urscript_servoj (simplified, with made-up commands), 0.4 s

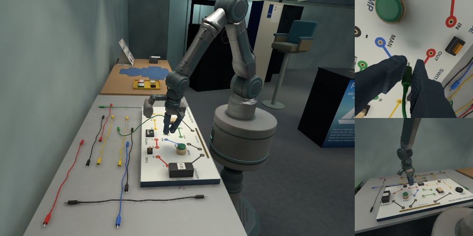R joints -46 24 122 -15 31 119, 374 312 116, 14 -5 -99, 86 51 9, 12. Torso joints 192. Base. Camera 164 1193 629, 17 -88 -44, -97 -22 7
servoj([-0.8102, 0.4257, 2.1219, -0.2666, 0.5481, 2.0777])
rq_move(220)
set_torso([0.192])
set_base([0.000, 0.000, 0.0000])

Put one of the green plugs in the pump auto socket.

servoj([-0.8937, 0.3976, 2.3381, -0.7153, 0.5965, 2.5619])
rq_move(230)
